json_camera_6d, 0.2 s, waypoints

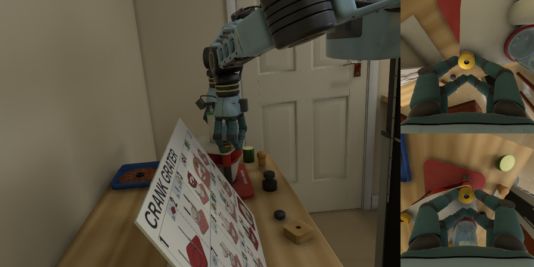R 71 -17 985, 10 96 27, 96 -16 23, 23, tips 19 -21 131, 19 19 131, -19 5 127, -19 -7 127. L 84 31 812, 11 96 27, 45 -29 84, 23, tips 19 18 131, 19 -21 131, -19 -6 127, -19 6 126. Base. Camera 414, -10 -96 -27
{"right": {"position": [0.071, -0.017, 0.985], "rotation": [-0.260, -0.237, 0.936, 0.960, -0.164, 0.226], "gripper": 0.023, "thumb": [0.019, -0.021, 0.131], "index": [0.019, 0.019, 0.131], "middle": [-0.019, 0.005, 0.127], "ring": [-0.019, -0.007, 0.127]}, "left": {"position": [0.084, 0.031, 0.812], "rotation": [-0.885, -0.032, 0.464, 0.452, -0.289, 0.844], "gripper": 0.023, "thumb": [0.019, 0.018, 0.131], "index": [0.019, -0.021, 0.131], "middle": [-0.019, -0.006, 0.127], "ring": [-0.019, 0.006, 0.126]}, "base": [0.000, 0.000, 0.000]}

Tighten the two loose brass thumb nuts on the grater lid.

{"right": {"position": [0.060, -0.016, 0.984], "rotation": [0.438, -0.287, 0.852, 0.893, 0.033, -0.448], "gripper": 0.009, "thumb": [0.019, -0.007, 0.126], "index": [0.019, -0.002, 0.122], "middle": [-0.019, -0.002, 0.124], "ring": [-0.019, -0.001, 0.124]}, "left": {"position": [0.074, 0.034, 0.803], "rotation": [-0.379, -0.209, 0.901, 0.919, -0.196, 0.341], "gripper": 0.008, "thumb": [0.019, 0.004, 0.126], "index": [0.019, 0.001, 0.122], "middle": [-0.019, 0.000, 0.124], "ring": [-0.019, 0.001, 0.124]}, "base": [0.000, 0.000, 0.000]}
